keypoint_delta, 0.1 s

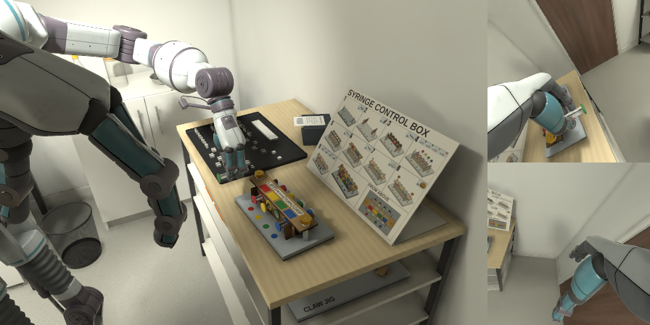R -145 194 241, 0 100 0, 99 0 -14, 119, tips 21 -14 152, 30 130 154, 6 130 155. L -77 589 868, -1 100 -1, -44 0 90, 14, tips 21 -39 154, 34 -73 155, 9 -74 154. Base. Camera 729, -4 54 84, 100 7 0

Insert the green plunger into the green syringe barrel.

R500500500500500500500500500 L516498446507501487495501511t501489498i499506498m500504498 B500500500
